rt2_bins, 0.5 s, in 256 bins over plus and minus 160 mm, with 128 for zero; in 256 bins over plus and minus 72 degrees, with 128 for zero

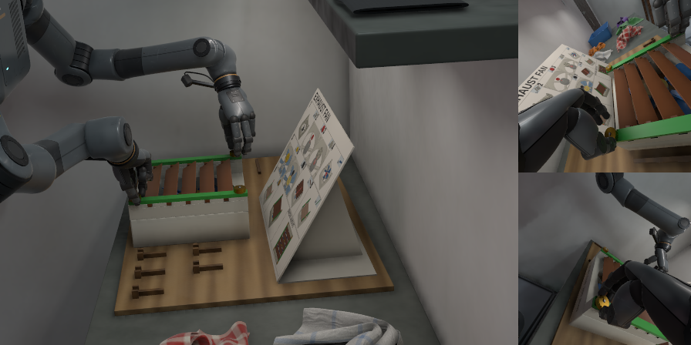R 318 18 132, 6 16 -99, 20 96 17, 14, tips 8 31 122, 25 61 124, 6 62 125, -14 43 56. L 542 240 144, 0 0 -100, -37 93 0, 34, tips 17 -22 123, 26 -73 125, 6 -72 124, -13 -41 61. Base. Camera 495 -1497 741, 5 93 -36, 100 -8 -5

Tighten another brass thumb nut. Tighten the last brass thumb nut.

0 128 128 128 128 128 128 254 128 128 128 128 128 128 128 127 127 128 128 128 140 124 126 128 128 128 156 127 129 129 128 128 128 128 127 128 128 128 129 128 128 128
